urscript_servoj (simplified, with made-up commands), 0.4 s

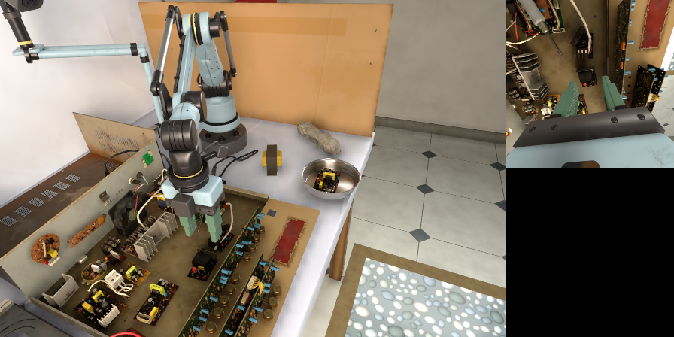R joints 18 40 109 0 90 20, 473 -148 105, 0 1 -100, 61 79 0, 45. Camera 928 -160 557, -78 21 -58, 31 95 -7
servoj([0.3060, 0.7019, 1.9053, 0.0072, 1.5779, 0.3561])
rq_move(132)

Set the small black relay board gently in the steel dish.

servoj([0.3319, 0.7875, 1.9660, -0.0017, 1.5717, 0.3234])
